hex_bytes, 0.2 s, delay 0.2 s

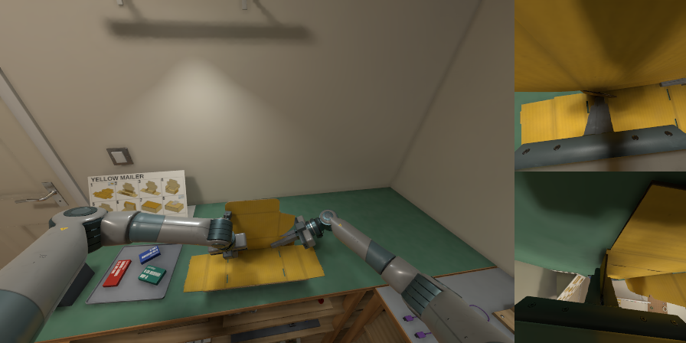R 71 660 480, -88 46 -10, 11 0 -99, 3. L -92 658 432, 7 93 35, 99 -11 10, 0. Base. Camera 685, 0 52 86, 100 0 0

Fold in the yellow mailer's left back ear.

800800800800800800FFF6E068E7777BB80B7E1FFF800800800
